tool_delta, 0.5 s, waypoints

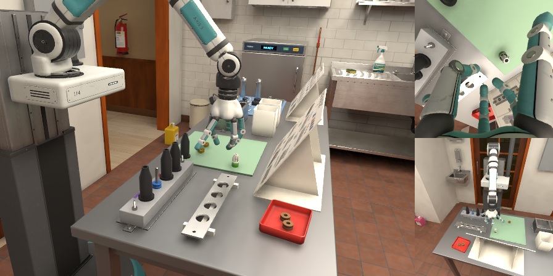R 72 376 938, 0 100 -1, 88 -1 -47, 36, tips 0 -26 147, 109 -35 132, 15 21 147, -15 21 147, -113 -37 129. Base. Camera 1348, 1 36 93, 100 -4 0

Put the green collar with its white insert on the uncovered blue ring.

R557520533501501502501t500500500i504499496m500500500r500501501l501500500 B500500500
